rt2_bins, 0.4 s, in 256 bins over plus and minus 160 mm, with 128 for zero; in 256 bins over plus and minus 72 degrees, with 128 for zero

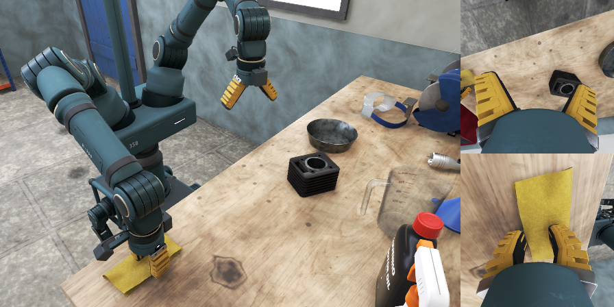R 636 -401 924, -8 0 -100, -100 -1 8, 37. L 586 -5 1126, 0 0 -100, 43 91 0, 87. Camera 1052 -628 1517, -53 62 -58, 76 65 1

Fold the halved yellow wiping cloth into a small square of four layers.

0 129 131 157 128 122 120 151 128 128 128 128 128 128 0
